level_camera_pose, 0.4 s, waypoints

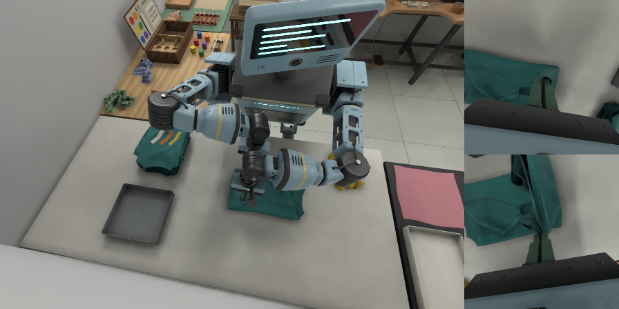R 45 801 445, -11 99 -10, -98 -9 20, 3. L 19 804 301, -11 99 -9, -98 -10 19, 4. Base. Camera 1741, -3 86 52, 100 3 0
R511700361489599490402491520003 L505701325489599491402490519004 B500500500

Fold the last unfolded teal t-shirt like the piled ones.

R511700361489599490402491520000 L505701325489599491402490519006 B500558499
